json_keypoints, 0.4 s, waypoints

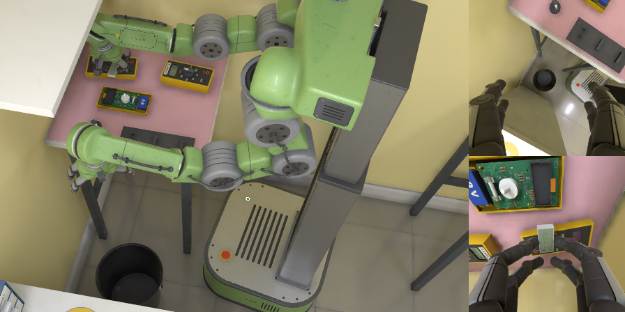R 625 -96 78, 6 -34 -94, 99 15 1, 21, tips 18 -19 147, 18 19 147, -18 13 145, -18 -13 145. L 460 300 141, 15 -21 -97, -76 -65 3, 126, tips 18 74 147, 18 -74 147, -18 -74 147, -18 74 147. Base. Camera -10 858 1366, 12 -51 -85, -94 -33 7
{"right": {"points": [618.4, -54.8, 190.2, 605.0, -98.8, 77.5, 645.7, -92.8, 77.7], "thumb": [18.0, -18.5, 146.6], "index": [18.4, 18.6, 147.2], "middle": [-18.4, 12.9, 145.0], "ring": [-18.4, -13.1, 144.8]}, "left": {"points": [442.4, 324.6, 257.3, 404.6, 252.0, 143.1, 515.4, 347.1, 139.4], "thumb": [18.4, 74.0, 146.6], "index": [18.4, -74.1, 146.5], "middle": [-18.4, -74.1, 146.5], "ring": [-18.4, 74.1, 146.5]}, "base": [0.0, 0.0, 0.000]}

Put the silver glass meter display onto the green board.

{"right": {"points": [605.0, 12.5, 182.9, 599.1, -30.0, 70.0, 625.3, -25.4, 70.1], "thumb": [19.0, -15.0, 145.3], "index": [17.4, 10.6, 144.3], "middle": [-18.4, 12.8, 144.3], "ring": [-18.4, -13.4, 144.2]}, "left": {"points": [442.4, 324.6, 257.2, 404.7, 252.0, 143.0, 515.5, 347.2, 139.4]}, "base": [0.4, -0.6, 0.000]}
